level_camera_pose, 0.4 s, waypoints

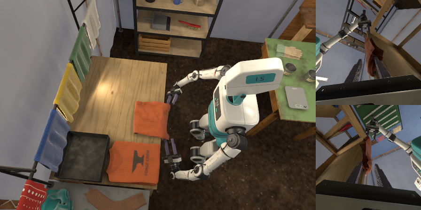R 192 1563 813, -32 -32 -89, 78 -62 -5, 47. L 173 1564 491, -20 -32 93, -78 62 5, 49. Base. Camera 2304, 5 89 45, 100 -6 0
R548891453468468411578438495047 L543891373480468593422562505049 B500500500

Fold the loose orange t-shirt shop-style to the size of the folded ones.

R551890460460471413564423496052 L546890365470472591436577503051
